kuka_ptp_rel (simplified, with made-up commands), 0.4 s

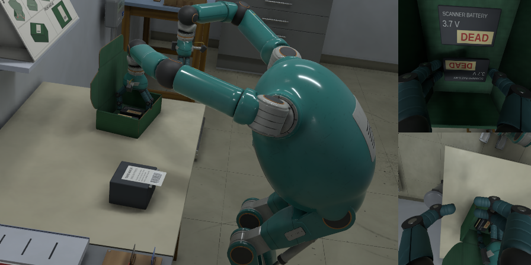R joints 130 79 -75 114 108 -94 -46, 473 -197 137, 2 0 -100, -37 93 0, 30, tips 0 -24 130, 12 23 131, -12 23 131. L joints 133 24 -94 54 -72 82 56, 605 -60 29, 1 0 -100, 100 -3 1, 88, tips 0 54 145, 12 -50 147, -12 -51 147. Torso joints 293. Base. Camera 16 1781 972, 16 -87 -46, -97 -23 11

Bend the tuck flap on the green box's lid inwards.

R: GRIP(29.9)
L: PTP_REL {A1 4.65, A2 1.82, A3 2.10, A4 1.00, A5 2.10, A6 4.87, A7 0.58}
L: GRIP(87.3)
L: SET_thumb({thumb_x 0.0, thumb_y -1.7, thumb_z 0.0})
